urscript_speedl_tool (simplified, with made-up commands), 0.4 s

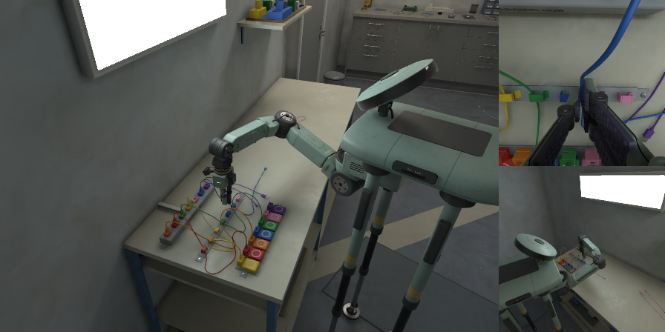R -104 890 1032, 1 100 0, 37 0 93, 2. Base. Camera 1810, 0 57 82, 100 1 0

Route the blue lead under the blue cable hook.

speedl(in_tool([0.021, -0.025, 0.071, 0.00, -0.01, 0.20]), a=5)
rq_move(255)
set_base([0.000, 0.000, 0.000])
